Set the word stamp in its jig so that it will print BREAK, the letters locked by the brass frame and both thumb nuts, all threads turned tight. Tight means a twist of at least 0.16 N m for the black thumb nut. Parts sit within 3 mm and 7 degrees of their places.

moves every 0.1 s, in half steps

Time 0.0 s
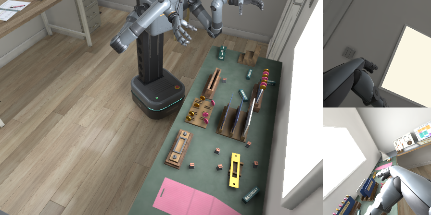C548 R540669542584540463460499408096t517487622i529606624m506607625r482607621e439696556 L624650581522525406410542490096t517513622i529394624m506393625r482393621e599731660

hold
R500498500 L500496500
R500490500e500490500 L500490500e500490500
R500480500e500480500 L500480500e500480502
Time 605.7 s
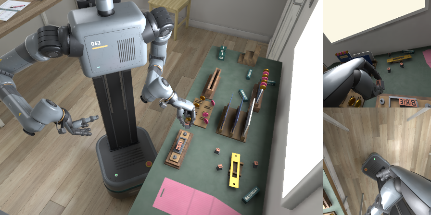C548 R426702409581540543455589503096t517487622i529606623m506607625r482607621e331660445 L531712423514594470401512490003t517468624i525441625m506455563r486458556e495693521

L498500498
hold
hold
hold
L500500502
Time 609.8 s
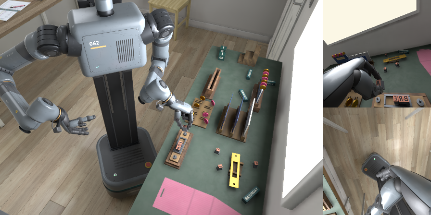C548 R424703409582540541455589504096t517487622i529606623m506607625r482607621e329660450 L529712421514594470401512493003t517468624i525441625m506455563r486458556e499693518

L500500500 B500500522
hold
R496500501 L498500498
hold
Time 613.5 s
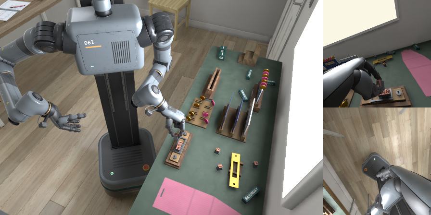C548 R412703413587540528456589511096t517487622i529606623m506607625r482607621e325660465 L518712407509594468401512508003t517468624i525441625m506455563r486458556e502693510

hold
hold
B500500505
B500500520
B500500538
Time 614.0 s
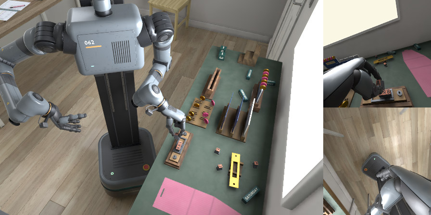C548 R414703413587540530456589510096t517487622i529606623m506607625r482607621e326660463 L519712409510594468401512506003t517468624i525441625m506455563r486458556e501693512

L504500501 B500500551
R504500499 L504500501 B500500550
B500500540
B500500521
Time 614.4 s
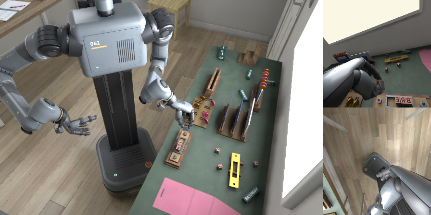C548 R425703409581540542455589504096t517487622i529606623m506607625r482607621e330660446 L530712421514594470401512491003t517468624i525441625m506455563r486458556e497693520

hold
R496500501 L498498498
L498500498
hold
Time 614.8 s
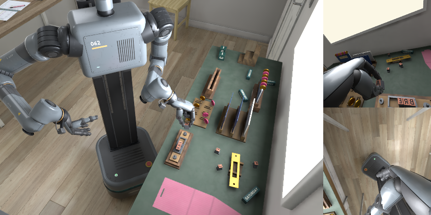C548 R425703409581540543455589503096t517487622i529606623m506607625r482607621e330660446 L530712422515594470401512490003t517468624i525441625m506455563r486458556e497693520

hold
hold
L500500502
L507498511500496500500
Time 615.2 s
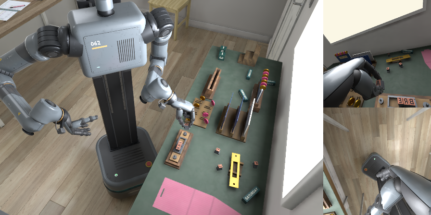C548 R425703409581540543455589503096t517487622i529606623m506607625r482607621e330660446 L530712422515594470401512490003t517468624i525441625m506455563r486458556e497693521

L513496520500494500500
L516498523500492500500
L516502523500492500500
L509502514
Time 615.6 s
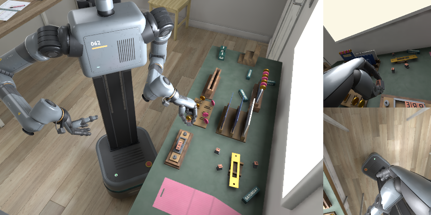C548 R425703409581540543455589503096t517487622i529606623m506607625r482607621e330660446 L533712427516594471402512485003t517468624i525441625m506455563r486458556e496692524

hold
hold
L500500500
B500500498
B500500489
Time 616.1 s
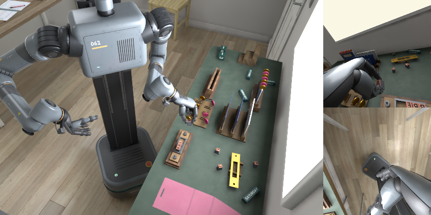C548 R425703409581540543455589503096t517487622i529606623m506607625r482607621e330660446 L533712427516594471402512485003t517468624i525441625m506455563r486458556e495691524

B500500471
R498500500 B500500454
L498500498 B500500447
B500500453
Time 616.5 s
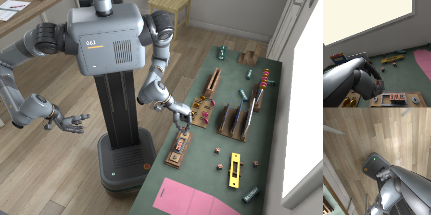C548 R415703412586540531456589510096t517487622i529606623m506607625r482607621e326660459 L525712415512594469401512498003t517468624i525441625m506455563r486458556e500692517

B500500469
B500500488
R504500499 L504500501
hold
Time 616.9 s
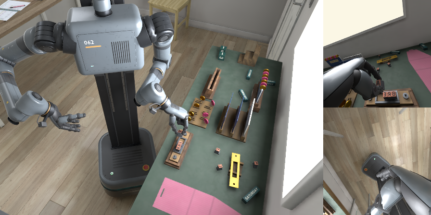C548 R412703413587540528456589511096t517487622i529606623m506607625r482607621e325660466 L522712412511594468401512502003t517468624i525441625m506455563r486458556e502692514

hold
hold
hold
hold
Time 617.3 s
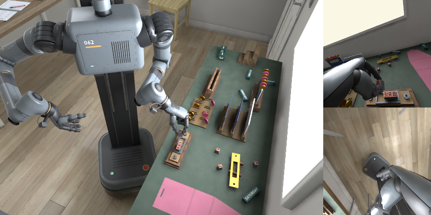C548 R412703413587540528456589511096t517487622i529606623m506607625r482607621e325660466 L522712412511594468401512502003t517468624i525441625m506455563r486458556e501692514

L492498492500504500500
L484496483502506502500
L481500480502508500500
L481502480498508500500
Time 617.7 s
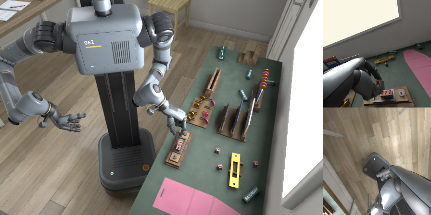C548 R412703413587540528456589511096t517487622i529606623m506607625r482607621e325660466 L519712409509595469401512507003t517468624i525441625m506455563r486458556e501693511

L489502488
L497500497
hold
L500500500
B500500501
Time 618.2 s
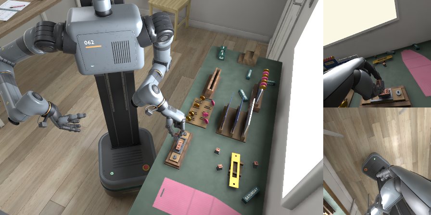C548 R412703413587540528456589511096t517487622i529606623m506607625r482607621e325660466 L518712407509594468401512508003t517468624i525441625m506455563r486458556e501693510

B500500511
B500500529
R502500500 L502500502 B500500547
B500500553
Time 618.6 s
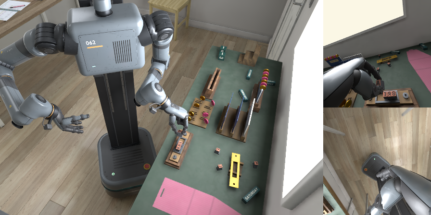C548 R418703411585540535455589508096t517487622i529606623m506607625r482607621e327660457 L523712414511594469401512500003t517468624i525441625m506455563r486458556e499693515

B500500547
B500500531
B500500512
L498498498
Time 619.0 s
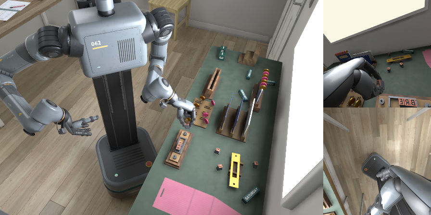C548 R426703409581540543455589503096t517487622i529606623m506607625r482607621e331660445 L531712423514594470401511490003t517468624i525441625m506455563r486458556e496693521

hold
hold
hold
hold
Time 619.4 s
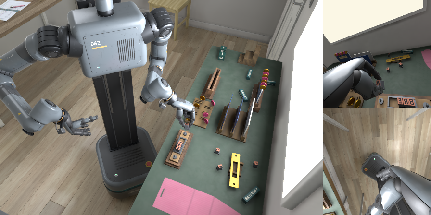C548 R425703409581540543455589503096t517487622i529606623m506607625r482607621e330660446 L530712422514594470401512491003t517468624i525441625m506455563r486458556e496693520

hold
L507498511500496500500
L513496520502494500500
L516500525502492500500
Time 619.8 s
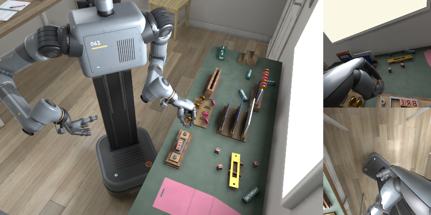C548 R425703409581540543455589503096t517487622i529606623m506607625r482607621e330660446 L532711424515594471401512488003t517468624i525441625m506455563r486458556e495693521

L514504524500492498500
L507502515
L503500505
hold
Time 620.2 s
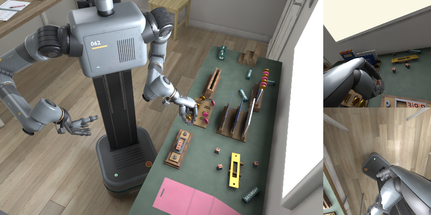C548 R425703409581540543455589503096t517487622i529606623m506607625r482607621e330660446 L534712427517594471402513485003t517468624i525441625m506455563r486458556e495691524

hold
B500500499
B500500489
B500500471
R498500500 L498500498 B500500454
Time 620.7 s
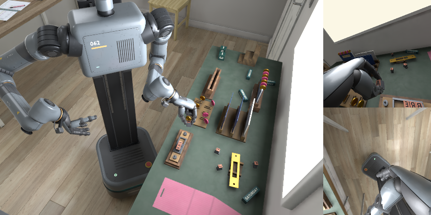C548 R423703410583540540455589505096t517487622i529606623m506607625r482607621e329660450 L532712424515594470401512488003t517468624i525441625m506455563r486458556e496691522

B500500447
B500500453
B500500468
hold
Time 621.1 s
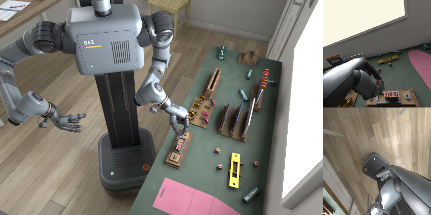C548 R412703413587540528456589511096t517487622i529606623m506607625r482607621e325660466 L522712412511594468401513502003t517468624i525441625m506455563r486458556e501692514

R504500499 L504500501
hold
hold
hold
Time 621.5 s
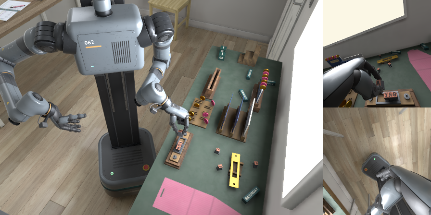C548 R413703413587540528456589511096t517487622i529606623m506607625r482607621e325660465 L522712412511594469401513502003t517468624i525441625m506455563r486458556e501691514

hold
hold
L500500498
L492498492500504500500
